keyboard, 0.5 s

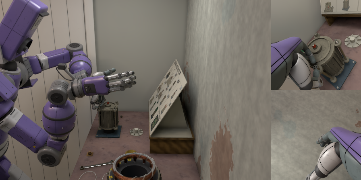R -49 258 861, 79 -17 59, 58 -10 -81, 96, tips 15 -12 123, 21 106 124, 4 106 125, -13 107 122. L -199 582 1279, 0 100 -2, -48 -1 -88, 8, tips 17 -30 107, 18 -64 108, 6 -43 74, -10 -41 66. Base. Camera 747, 0 35 94, 100 0 0

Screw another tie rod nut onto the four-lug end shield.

L> a1 r1 q25 x1
